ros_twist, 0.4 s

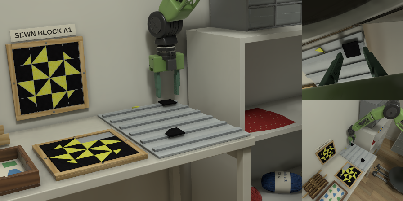R 949 -255 44, 1 1 -100, -61 -80 -1, 57. Base. Camera 241 1071 442, 49 -83 -27, -87 -49 -5

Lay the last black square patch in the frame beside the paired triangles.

twist: {linear: {x: 0.000, y: 0.002, z: -0.018}, angular: {x: 0.00, y: 0.00, z: 0.00}}
gripper: {position: 0.057}
cmd_vel: {linear: {x: 0.000, y: 0.000}, angular: {z: 0.000}}
